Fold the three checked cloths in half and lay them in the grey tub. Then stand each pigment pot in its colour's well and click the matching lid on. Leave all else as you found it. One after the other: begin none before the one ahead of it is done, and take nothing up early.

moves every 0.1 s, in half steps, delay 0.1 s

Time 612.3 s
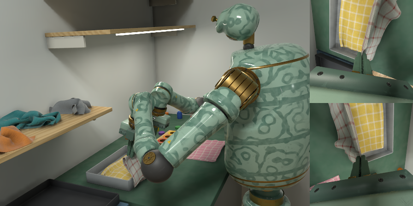C514 R488621559473595513414470541002e550598600 L470621521473595513586530459002e498598450

R467524514503500505500e515528468 L468524516501500506500
R468524516503500505500e518532460 L468524516502500508500
R470526515503500505500e517528462 L471524514504500507500
R471528514503500505500 L471528513503500505500
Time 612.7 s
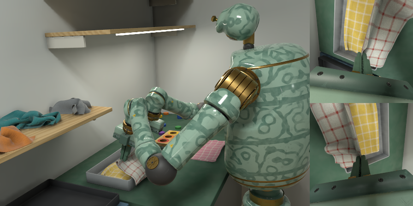C514 R482626562470594514415467540002e552603593 L463625524470594514585533459002e500603454

R471528514503500505500 L471528514503500505500
R471528514503500505500 L471526514503500505500
R471528514503500505500 L473526513503500505500
R471528514503500505500 L473528513503500505500
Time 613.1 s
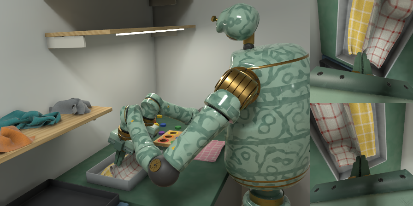C514 R474632566467593516416463540002e554606588 L456632528467593516584537460002e502605457

R471530514503500505500 L471528514503500505500
R473528513504500507500 L471528514503500505500
R473526513 L471526514503502505500
R475522513500500504500e494494492 L475522513
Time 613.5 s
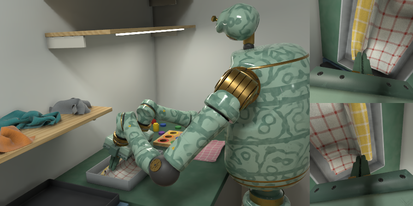C514 R468638569464591518417460539002e554606583 L450638531464592518583540461002e502607460

R480518510e494494496 L480516510500500504500
R488512508501500502500 L487510506
R495504503
R498500501
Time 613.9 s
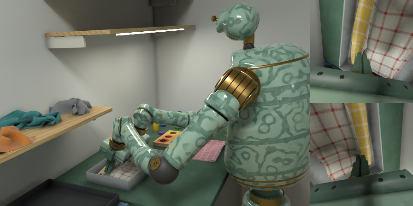C514 R464642571462591518418458539002e553605582 L445642533462591518582542461002e502606462

hold
L500500500
hold
R502500499500500500510 L500498500500500500510
R500500500500500500508 L500498500500500500508
